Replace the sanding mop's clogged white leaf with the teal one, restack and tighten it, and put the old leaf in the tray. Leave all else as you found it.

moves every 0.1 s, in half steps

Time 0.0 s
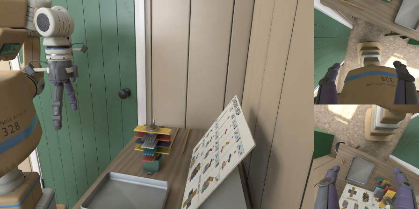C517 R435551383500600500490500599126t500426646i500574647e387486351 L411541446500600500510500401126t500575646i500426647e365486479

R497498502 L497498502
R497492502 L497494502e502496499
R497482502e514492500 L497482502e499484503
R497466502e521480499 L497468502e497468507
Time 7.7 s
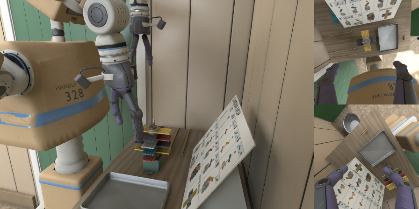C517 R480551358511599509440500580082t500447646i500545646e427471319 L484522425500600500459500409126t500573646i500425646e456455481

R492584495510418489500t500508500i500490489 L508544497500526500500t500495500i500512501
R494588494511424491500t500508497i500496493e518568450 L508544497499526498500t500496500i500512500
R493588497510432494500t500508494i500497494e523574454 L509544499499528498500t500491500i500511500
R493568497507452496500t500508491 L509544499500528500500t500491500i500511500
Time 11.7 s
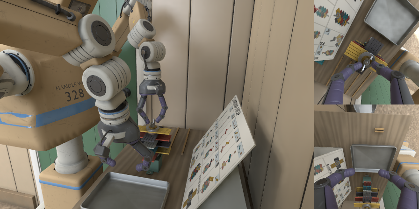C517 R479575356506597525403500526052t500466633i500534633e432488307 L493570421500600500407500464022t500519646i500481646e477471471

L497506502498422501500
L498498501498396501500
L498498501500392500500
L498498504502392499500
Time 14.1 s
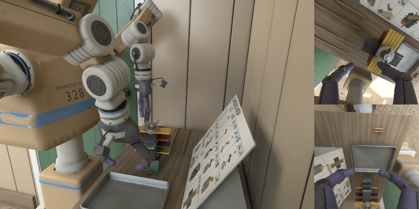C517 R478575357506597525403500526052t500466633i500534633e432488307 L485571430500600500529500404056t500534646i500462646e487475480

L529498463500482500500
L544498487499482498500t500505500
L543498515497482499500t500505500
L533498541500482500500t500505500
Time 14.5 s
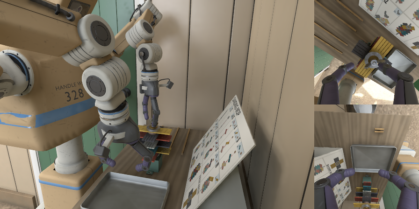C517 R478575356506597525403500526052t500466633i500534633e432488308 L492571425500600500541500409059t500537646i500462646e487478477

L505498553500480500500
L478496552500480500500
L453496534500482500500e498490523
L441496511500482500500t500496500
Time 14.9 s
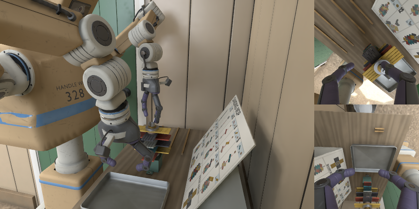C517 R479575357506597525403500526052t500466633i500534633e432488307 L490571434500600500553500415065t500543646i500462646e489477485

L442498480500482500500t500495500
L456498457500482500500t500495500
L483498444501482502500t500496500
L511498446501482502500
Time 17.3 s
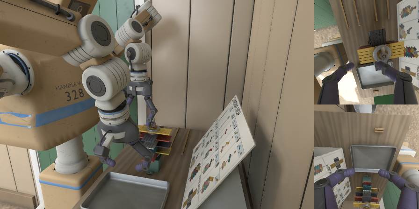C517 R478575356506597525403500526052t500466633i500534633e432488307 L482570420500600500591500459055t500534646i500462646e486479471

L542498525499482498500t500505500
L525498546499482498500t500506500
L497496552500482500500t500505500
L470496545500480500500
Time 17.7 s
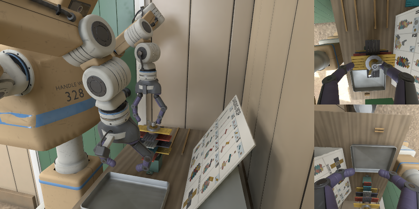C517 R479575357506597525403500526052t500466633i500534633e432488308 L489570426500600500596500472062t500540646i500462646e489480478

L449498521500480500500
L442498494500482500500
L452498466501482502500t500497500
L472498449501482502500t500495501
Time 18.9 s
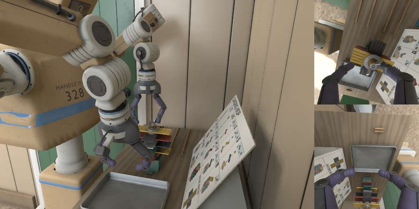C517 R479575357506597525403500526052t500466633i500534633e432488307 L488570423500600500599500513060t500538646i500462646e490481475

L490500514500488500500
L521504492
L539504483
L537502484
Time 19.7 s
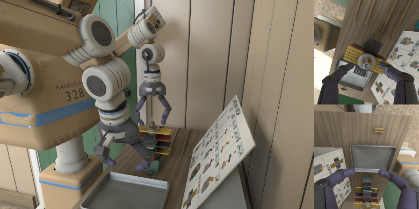C517 R478575357506597525403500526052t500466633i500534633e432488307 L493571421500600500598500518060t500539646i500462646e490483474

hold
Lt500495500i500505500
Lt500488500i500512500
Lt500488500i500512500
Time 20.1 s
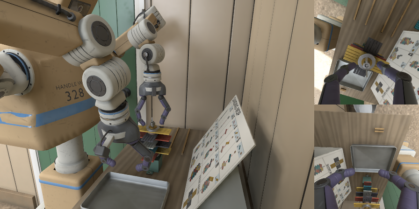C517 R479575356506597525403500526052t500466633i500534633e432488307 L493571421500600500598500518045t500530646i500469647e490483474

Lt500488500i500512500
Lt500488500i500512500
Lt500488500i500512500
Lt500498499i500503499
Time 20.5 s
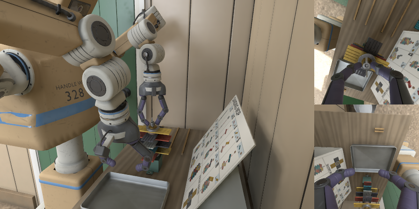C517 R478575356506597525403500526052t500466633i500534633e432488307 L493571421500600500598500518017t500516646i500483647e490483474

Lt500495498i500508497
Lt500492497i500512496
Lt500489497i500515495
hold
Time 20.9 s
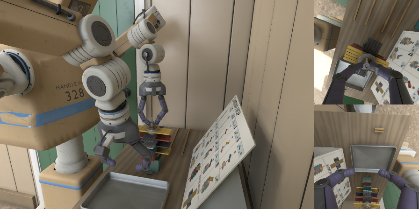C517 R478575356506597525403500526052t500466633i500534633e432488307 L493571421500600500598500518013t500515645i500485645e490483474

Lt500490496i500514495
hold
hold
Lt500494498i500509497
Lt500497499i500505498
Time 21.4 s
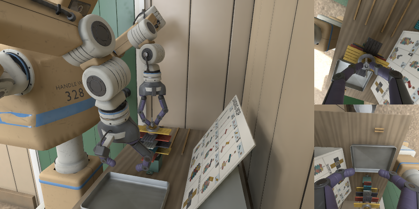C517 R478575356506597525403500526052t500466633i500534633e432488307 L493571421500600500598500518013t500515645i500485646e490483474

hold
hold
L496480505500502500500
L494466509500504500500
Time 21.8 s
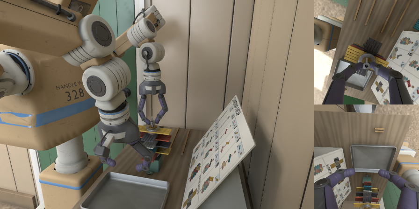C517 R479575356506597525403500526052t500466633i500534633e432488307 L493569421500600500599500517014t500515646i500485646e490482474

L483468522500506500500
L473484539500510500500
L458498560500514500500
L447508576500518500500t500495498i500507498e509490558
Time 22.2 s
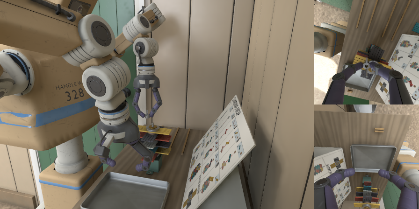C517 R478575356506597525403500526052t500466633i500534633e432488307 L487567430501600500600500509014t500515646i500485646e490479481

L439516584501522502500t500493498i500509497
L438526582501524502500t500492497i500510496
L440548574501526502500t500492497i500512496
L450570555501526502500t500491496i500514494
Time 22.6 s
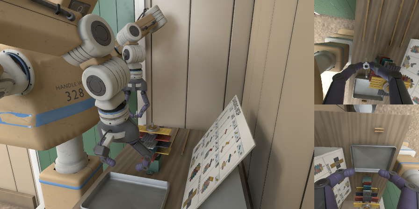C517 R478575357506597525403500526052t500466633i500534633e432488307 L475575445501600500600499492013t500514645i500485646e493480491

L462590534501524502500t500492497i500512496
L472598515501522502500t500491497i500513495
L480598506500520500500t500491496i500514494e525574446
L483594504500516500500t500490496i500515494
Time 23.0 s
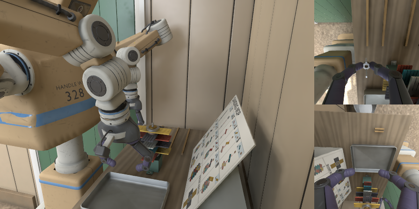C517 R479575356506597525403500526052t500466633i500534633e432488307 L470593448499600500598501478012t500514645i500485646e499493483

L488582503
L492570503
L497554502499500498500
L497546502
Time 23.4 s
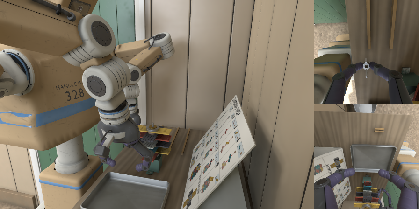C517 R479575357506597525403500526052t500466633i500534633e432488307 L469609448500600501597501474012t500514645i500485646e502507477

L498534501
L497528502t500492497i500513496
L498514501t500493497i500511496
L498504504t500496499i500506498
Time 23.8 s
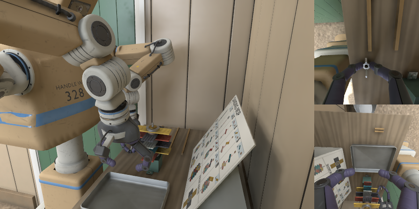C517 R478575356506597525403500526052t500466633i500534633e432488307 L469614448500600500597500474012t500514645i500485646e502513475

hold
hold
Lt500497499i500505498
Lt500499499i500502499
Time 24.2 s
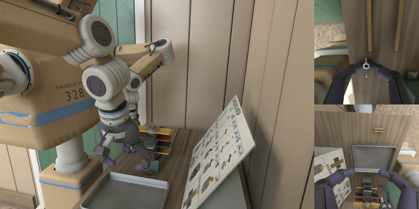C517 R478575356506597525403500526052t500466633i500534633e432488307 L469614448500600500597500474014t500514646i500484646e502513475

Lt500501500i500499500
Lt500503500i500497500
Lt500505500i500495500
Lt500519500i500484500
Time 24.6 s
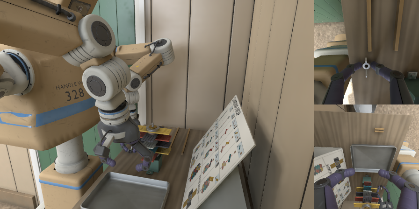C517 R478575356506597525403500526052t500466633i500534633e432488307 L469614448500600500597500474023t500519646i500480646e502513475

Lt500528500i500474500
Lt500533500i500466500
Lt500538499i500454498
Lt500534497i500446488
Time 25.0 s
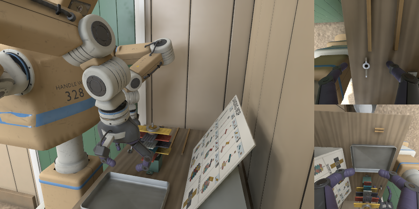C517 R478575356506597525403500526052t500466633i500534633e432488307 L469614448500600500597500474112t500564646i500435647e502513475

Lt500523496i500467491
Lt500512497i500491496
Lt500506498i500504502
Li500505502
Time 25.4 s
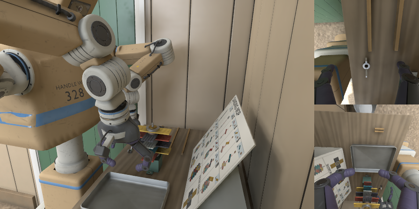C517 R478575356506597525403500526052t500466633i500534633e432488307 L469614448500600500597500474126t500582642i500416641e502513475

Lt500503498
Lt500500499
L498494501
L498474501
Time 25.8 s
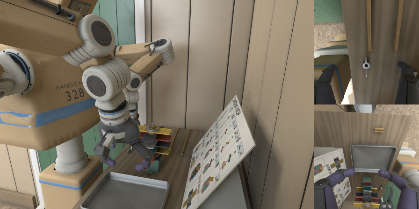C517 R478575356506597525403500526052t500466633i500534633e432488307 L469614448500600500597500475126t500583641i500418642e502513475

L498448501
L499418503502500499500e485420514
L501396502504500500500
L502382499506500498500
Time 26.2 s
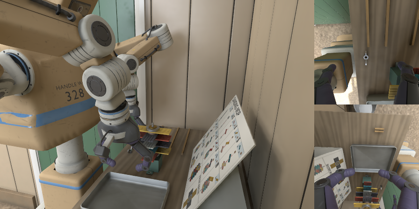C517 R478575356506597525403500526052t500466633i500534633e432488307 L469599448501600501597500475126t500583641i500418642e499498478

L505380497
L508386495504500500500
L513388487507500500500
L526402469507500500500
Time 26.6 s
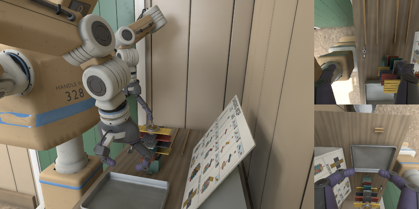C517 R478575357506597525403500526052t500466633i500534633e432488307 L472573446502600505597499474126t500583641i500418642e492480486

L542420450507500500500
L556452431e470478457
L566474420504500500500
L566492420503500498500
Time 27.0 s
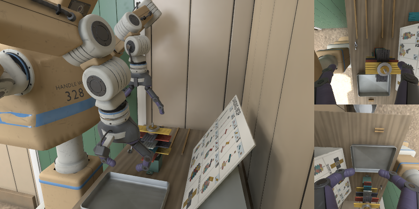C517 R479575356506597525403500526052t500466633i500534633e432488307 L483564431501600509597501474126t500583641i500418642e486475479

L561500428
L551510449501500497500
L536516468
L521514484
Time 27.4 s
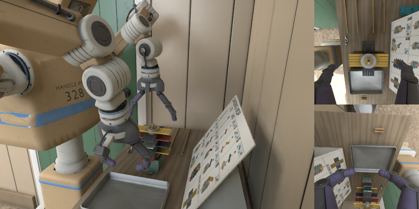C517 R479575356506597525403500526052t500466633i500534633e432488307 L493567421502599510597501475126t500583641i500418642e483478467

hold
hold
hold
hold
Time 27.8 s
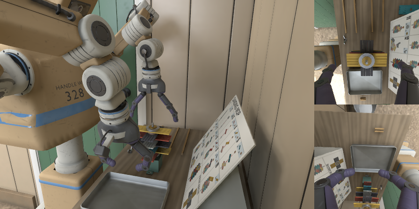C517 R478575357506597525403500526052t500466633i500534633e432488307 L493567421502599510597500474126t500583641i500418642e483479467

L498514501499502498500
L498530501
L499540503500504500500
L499542503500506500500
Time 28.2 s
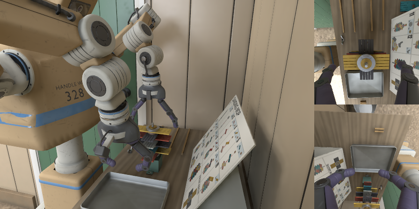C517 R479575356506597525403500526052t500466633i500534633e432488307 L494574421503599510596500472126t500583641i500418642e485482466

L498538501
L498528501
L498514501
hold
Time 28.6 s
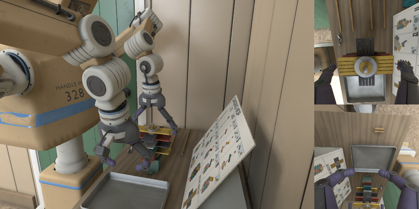C517 R478575356506597525403500526052t500466633i500534633e432488307 L494579420503599510596500471126t500583641i500418642e487486464

hold
hold
Lt500489505i500510505
hold
Lt500491504i500510504
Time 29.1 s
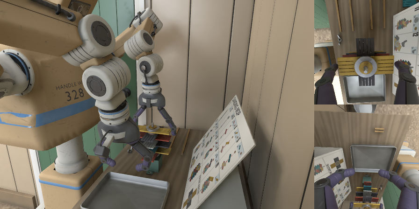C517 R478575356506597525403500526052t500466633i500534633e432488307 L494579420503599510596500471126t500574645i500424645e487486464

Lt500500501i500504502
Lt500496502i500510504
Lt500489504i500520506
Lt500486504i500525506
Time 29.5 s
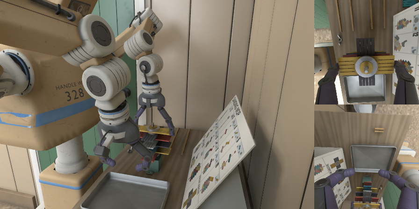C517 R478575356506597525403500526052t500466633i500534633e432488307 L494579420503599510596500471126t500572647i500428647e487486464

hold
Lt500483504i500527505
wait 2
L499478503
L499456503
L499442506
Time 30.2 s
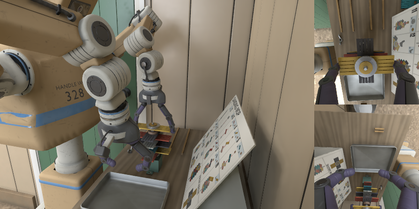C517 R479575356506597525403500526052t500466633i500534633e432488307 L494575420503599510596500471125t500571647i500429647e486484465

L498440508
L501458523
L505478542
L512496568
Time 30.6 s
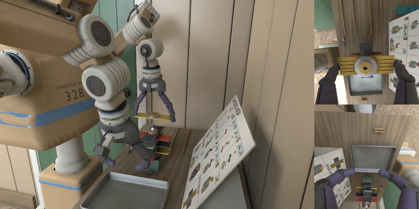C517 R478575356506597525403500526052t500466633i500534633e432488307 L494567424503599510596500471125t500571647i500429647e485478470

L517506586500498500500e524492568
L517510598
L519510604502496499500
L519514609503496501500
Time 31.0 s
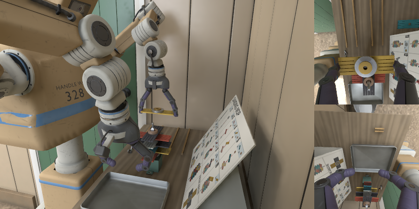C517 R479575357506597525403500526052t500466633i500534633e432488307 L498568440503600509596499472125t500571647i500429647e490477487

L519522604501496502500
L518540595
L514560581e521534555
L508580557e527546528
